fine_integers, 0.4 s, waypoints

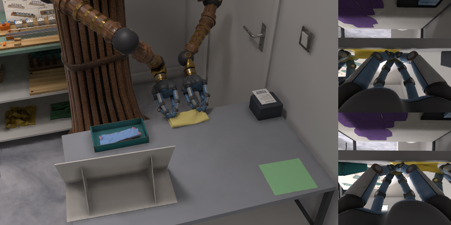R 533 112 29, 84 -21 -50, 51 60 61, 6, tips 0 -11 179, 12 0 180, -1 14 179, -13 1 179. L 568 259 29, 84 -21 -50, -18 77 -61, 9, tips 0 12 180, 11 -1 179, -1 -16 178, -13 -2 179. Base. Camera 1887 -675 1296, -68 39 -62, 50 86 -1
53337,11155,2869,10346,18436,3254,557,0,-1138,17932,1231,7,18006,-50,1379,17920,-1344,129,17909,56813,25900,2947,-5846,20768,-6130,865,0,1202,17960,1132,-79,17924,-57,-1623,17846,-1342,-158,17860,0,0,0

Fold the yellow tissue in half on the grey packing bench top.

53337,11155,3269,10373,18469,3269,3882,0,-2966,17966,3284,4,17911,-25,3311,17941,-3342,7,17932,56813,25900,3347,-5846,20804,-6110,4052,0,3256,18051,3287,32,17952,8,-3409,17900,-3355,46,17921,0,4,8
